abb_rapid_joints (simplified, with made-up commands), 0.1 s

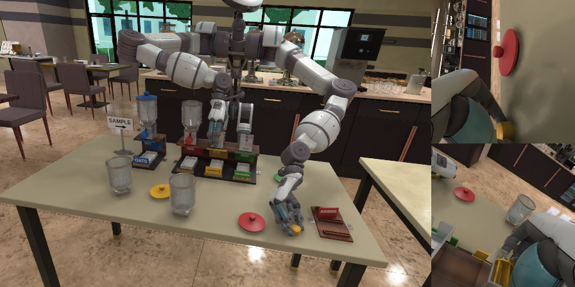R joints 111 33 -111 127 38 -84 110, 586 -12 912, 2 0 -100, 99 -10 2, 73, tips 21 10 153, 30 108 154, 6 98 154. L joints 85 43 -89 76 14 -30 17, 927 303 779, 54 46 -71, -67 74 -3, 13, tips 21 -35 153, 23 -80 154, 9 -55 79. Torso joints 483. Base. Camera 1546 116 1316, -91 -13 -41, -16 98 6
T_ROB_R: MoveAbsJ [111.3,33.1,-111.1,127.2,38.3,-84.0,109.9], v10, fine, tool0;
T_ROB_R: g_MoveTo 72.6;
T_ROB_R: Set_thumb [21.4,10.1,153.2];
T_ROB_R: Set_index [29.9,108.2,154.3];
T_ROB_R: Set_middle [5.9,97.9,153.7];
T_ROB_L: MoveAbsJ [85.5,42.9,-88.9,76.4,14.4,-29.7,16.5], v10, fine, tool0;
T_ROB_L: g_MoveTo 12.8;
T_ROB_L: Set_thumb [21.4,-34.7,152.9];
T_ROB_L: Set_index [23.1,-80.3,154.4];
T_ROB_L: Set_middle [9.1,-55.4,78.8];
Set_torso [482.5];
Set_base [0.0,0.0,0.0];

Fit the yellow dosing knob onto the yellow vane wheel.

T_ROB_R: MoveAbsJ [111.2,33.1,-111.2,127.3,38.0,-84.1,110.0], v10, fine, tool0;
T_ROB_R: g_MoveTo 57.6;
T_ROB_R: Set_thumb [22.4,25.1,153.2];
T_ROB_R: Set_index [29.9,94.2,154.3];
T_ROB_R: Set_middle [5.9,97.8,153.7];
T_ROB_L: MoveAbsJ [86.4,43.5,-89.1,77.6,15.7,-30.5,15.8], v50, fine, tool0;
T_ROB_L: g_MoveTo 0.0;
T_ROB_L: Set_thumb [23.2,-46.6,150.0];
T_ROB_L: Set_index [24.6,-69.4,151.5];
T_ROB_L: Set_middle [9.1,-55.4,78.6];
Set_base [0.0,0.1,0.0];
